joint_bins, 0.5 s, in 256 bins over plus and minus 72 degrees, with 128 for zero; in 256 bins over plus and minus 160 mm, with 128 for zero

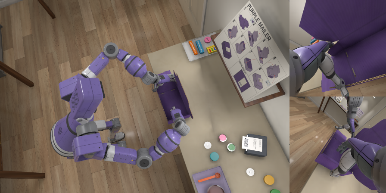R joints 93 27 -37 69 85 -89 -64, 605 -120 90, 8 7 -99, 0 100 7, 76, tips 15 2 124, 24 93 126, 6 92 125, -10 40 70. L joints 132 36 -115 97 59 -60 83, 612 136 54, -5 -1 -100, -99 -15 5, 96, tips 14 37 105, 26 -135 106, 4 -143 109, -16 -138 104. Torso joints 334. Base. Camera 520 -507 1599, -4 37 -93, 95 -28 -15

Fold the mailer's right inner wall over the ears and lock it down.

130 128 128 128 128 127 130 202 128 128 128 128 128 128 128 128 128 128 128 127 128 128 128 128 128 128 128 255 128 128 128 128 128 128 128 128 128 128 128 128 128 128 128 128
